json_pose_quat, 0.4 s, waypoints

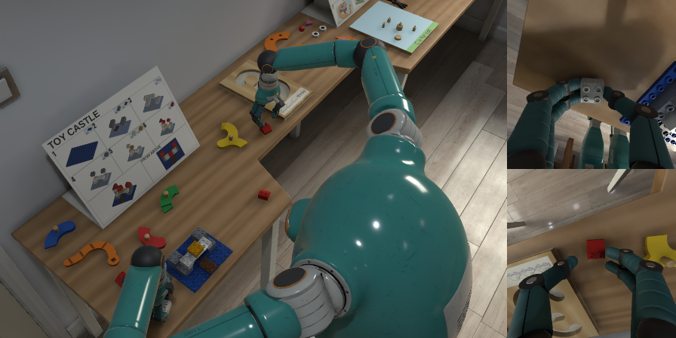R 503 -433 50, -1 0 -100, 38 92 0, 40, tips 0 -29 145, 12 28 147, -12 28 147. L 404 271 17, 0 0 -100, 33 -94 0, 26, tips 0 22 145, 12 -21 147, -12 -21 146. Base. Camera -56 599 1195, 32 -55 -77, -86 -52 1
{"right": {"position": [0.503, -0.433, 0.050], "rotation": [0.004, -0.195, -0.981, -0.001], "gripper": 0.040, "thumb": [0.000, -0.029, 0.145], "index": [0.012, 0.028, 0.147], "middle": [-0.012, 0.028, 0.147]}, "left": {"position": [0.404, 0.271, 0.017], "rotation": [0.002, 0.986, 0.167, -0.002], "gripper": 0.026, "thumb": [0.000, 0.022, 0.145], "index": [0.012, -0.021, 0.147], "middle": [-0.012, -0.021, 0.146]}, "base": [0.000, 0.000, 0.000]}

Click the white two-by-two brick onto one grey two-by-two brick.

{"right": {"gripper": 0.041, "thumb": [0.000, -0.030, 0.145]}, "left": {"position": [0.406, 0.266, 0.056], "rotation": [0.002, 0.990, 0.139, -0.002], "gripper": 0.011, "thumb": [0.000, 0.006, 0.139], "index": [0.012, -0.007, 0.142], "middle": [-0.012, -0.009, 0.142]}}
